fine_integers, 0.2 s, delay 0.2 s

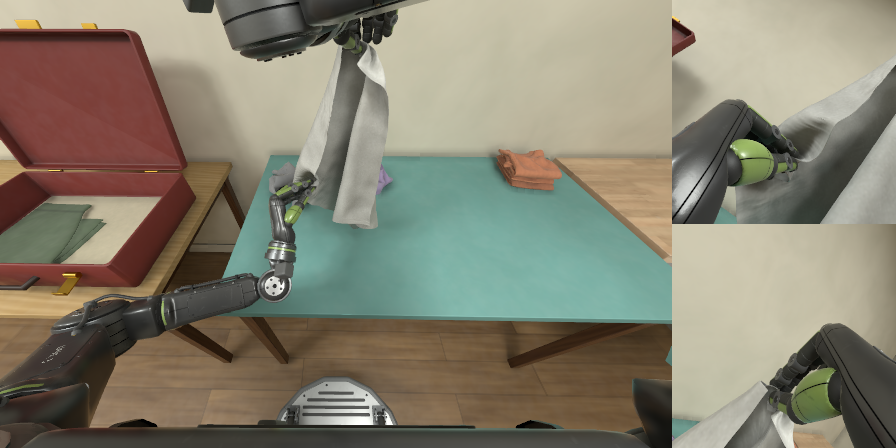R 514 -30 1312, 68 -31 -66, 59 -29 75, 0, tips 13 35 125, 20 48 125, 5 50 127, -12 47 121, -28 49 109. L 501 62 1046, 72 -67 19, -47 -67 -58, 0, tips 16 -45 125, 22 -54 127, 4 -48 126, -13 -47 121, -27 -49 109. Base. Head 0 48. Camera 101 2 1368, 67 0 -74, 0 -100 0
51351,-2953,131157,20045,12564,5853,0,1345,3455,12485,1995,4802,12482,464,4969,12683,-1239,4679,12148,-2765,4872,10930,50062,6179,104626,14996,-12347,23473,0,1603,-4545,12508,2229,-5413,12673,416,-4794,12619,-1277,-4705,12119,-2725,-4929,10948,0,0,0,24,8357

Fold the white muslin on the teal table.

51601,-3749,131087,19560,13736,6383,0,1652,5571,11723,1951,3722,12033,490,4135,12240,-1232,4681,12109,-2770,4866,10930,50335,7586,105726,12890,-15505,22826,0,1732,-6612,11714,2028,-4110,12190,469,-4207,12315,-1277,-4700,12120,-2718,-4926,10948,5,1,0,53,8355
